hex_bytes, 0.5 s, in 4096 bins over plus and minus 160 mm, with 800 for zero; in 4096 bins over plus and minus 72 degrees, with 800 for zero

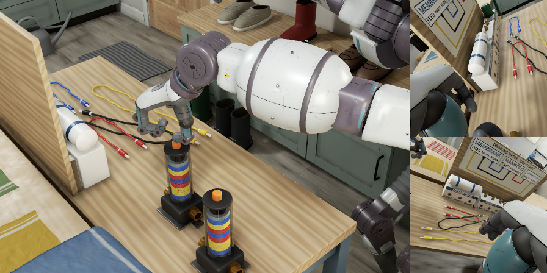R 76 515 1366, 0 100 0, -96 0 -29, 119, tips 21 -14 152, 30 130 154, 6 130 155. L -115 654 895, 1 100 -1, 91 -1 -40, 18, tips 24 -33 134, 25 -87 135, 9 -55 93. Camera 859, -3 59 81, 100 5 0

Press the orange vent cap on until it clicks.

80E8068008008007FF00080080080080080080080080080097797E3E18008007FFAD47CA8208367E57A0872800800800
